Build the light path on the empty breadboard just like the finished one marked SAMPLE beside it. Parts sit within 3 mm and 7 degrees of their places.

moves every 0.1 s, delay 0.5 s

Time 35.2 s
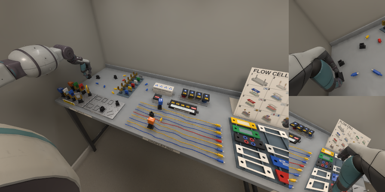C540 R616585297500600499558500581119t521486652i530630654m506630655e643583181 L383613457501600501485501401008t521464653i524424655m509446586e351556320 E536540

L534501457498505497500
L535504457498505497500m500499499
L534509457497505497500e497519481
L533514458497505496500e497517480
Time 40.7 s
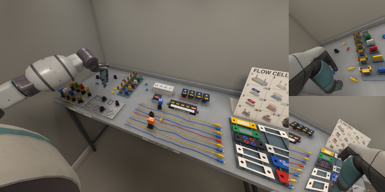C540 R616585297500600499558500581119t521486652i530630654m506630655e643582181 L426614428500600500504500400019t522470653i522414655m508446593e350571315 E536540

L499498513501495500500e507498509
L500501513500494500500e510516508
L501500516500493500500e515526510
L503500519500493500500e520533512
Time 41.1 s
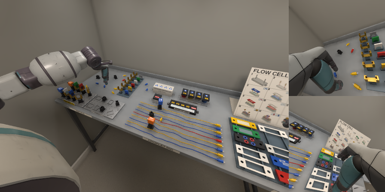C540 R616585297500600499558500581119t521486652i530630654m506630655e643583181 L427614434500600500513500401019t522470653i522414655m508446593e352564321 E536540

L503501519501493500500e523535512
L502501519501493501500e525534512
L501500518500493501500e526530513
L501501524500490501500e537535517
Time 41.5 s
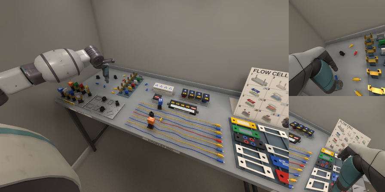C540 R616585297500600499558500581119t521486652i530630654m506630655e643583181 L426614439500600500521500402020t522470653i522414655m508446593e355562325 E536540

L502502535501486501500e553540523
L503503544501482501500e567538529
L504506549500480501500e579531533
L504509550501479501500e585520533
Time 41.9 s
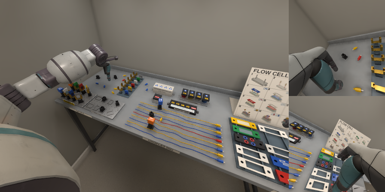C540 R616585297500600499558500581119t521486652i530630654m506630655e643583181 L427614447500600501531500405020t522470653i522414655m508446593e365576330 E536540

L504514546501481502500e576503530
L503518538501484502500
L500518523501490502500
L498515510502495502500
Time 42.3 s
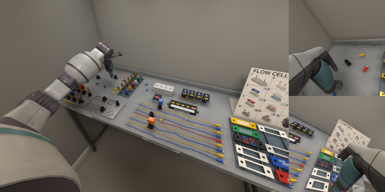C540 R616585297500600499558500581119t521486652i530630654m506630655e643583181 L427614461501600500549500413020t522470653i522414655m508446593e386591340 E536540

L497510502
hold
hold
hold
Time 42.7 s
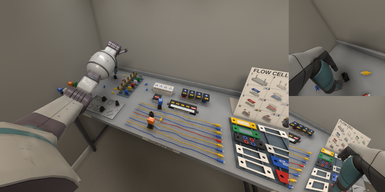C540 R616585297500600499558500581119t521486652i530630654m506630655e643583181 L429620480501600499570498429020t522470653i522414655m508446593e417593353 E536540

L500505499500501500500
L499510499500503500500
L499515499
L499516499t500499500i501503500
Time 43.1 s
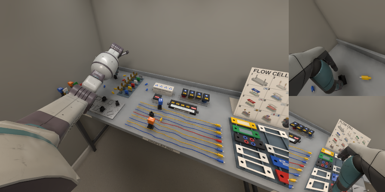C540 R616585297500600499558500581119t521486652i530630654m506630655e643583181 L429624482500600500573500432020t522470653i522414655m508446593e420592354 E536540

L500515499t500495500i501506500
L500510500i501506500
Li501506500
L500501500t499497500i500506500
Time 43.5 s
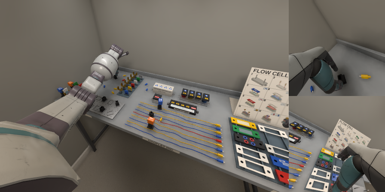C540 R616585297500600499558500581119t521486652i530630654m506630655e643583181 L428626482499600500572501431020t522470653i522414655m508446593e419593353 E536540

Lt499497500i500506500
Lt500496500i501506500
L501499500t501498500i501504499
L501494500t501495499i501506498m500500497
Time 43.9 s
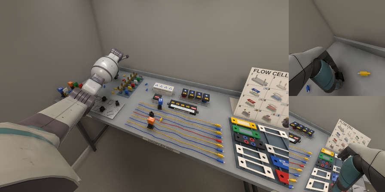C540 R616585297500600499558500581119t521486652i530630654m506630655e643583181 L428631482500600501571501430014t522466653i523418655m508446593e419596352 E536540

L500486499500501500500t501491497i501509496m500501496
L500473494500502500500
L500463488500505499500t501489497i502510497m500500496
L501460476501509499500m500500496
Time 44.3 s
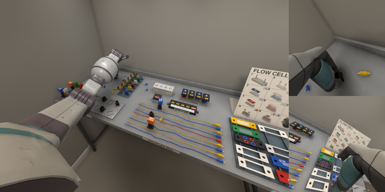C540 R616585297500600499558500581119t521486652i530630654m506630655e643583181 L428632482500600501571501430009t521464653i523423656m508446593e419596352 E536540

L503465464501514499500i501510498m500500496
L503475455500517498500t501490498m500500496
L503484450500519497500e451514469
L504493446500521497500m500500496
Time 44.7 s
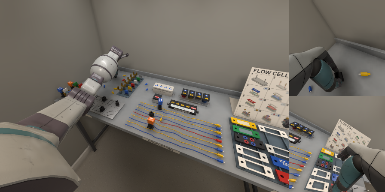C540 R616585297500600499558500581119t521486652i530630654m506630655e643583181 L428626481500600501570501429008t522464653i524424654m508446589e418595352 E536540

L504498445499522497500
L504500445499521497500m500499497
L505501446499521497500
L505502446498521497500
